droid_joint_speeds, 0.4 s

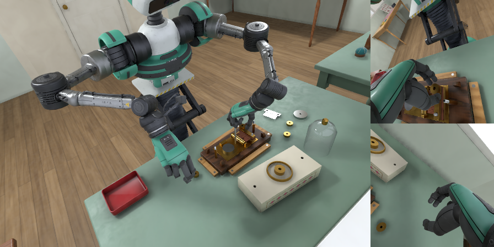R joints 113 64 -105 105 68 -59 49, 577 -270 149, 0 -1 -100, 100 0 0, 38, tips 15 20 124, 23 74 125, 6 73 125, -10 40 66, -21 39 59. L joints 93 20 -93 63 122 -96 -111, 491 56 67, 0 -1 -100, 90 44 -1, 27, tips 15 -26 124, 24 -68 126, 7 -67 125, -10 -40 66, -21 -39 59. Torso joints 221. Base. Camera 966 -426 674, -68 35 -64, 56 81 -16

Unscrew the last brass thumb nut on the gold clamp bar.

[0.01, 0.01, 0.01, 0.01, 0.01, -0.01, 0.00, 0.60, 0.000, 0.000, 0.000, 0.000, 0.000, 0.000, 0.000, 0.000, 0.000, 0.000, 0.000, 0.000, 0.000, 0.000, 0.000, 0.06, -0.09, -0.10, -0.07, 0.01, -0.10, -0.24, 0.72, 0.000, 0.000, 0.000, 0.000, 0.000, 0.000, 0.000, 0.000, 0.000, 0.000, 0.000, 0.000, 0.000, 0.000, 0.000, -0.004, 0.000, 0.000, 0.000]
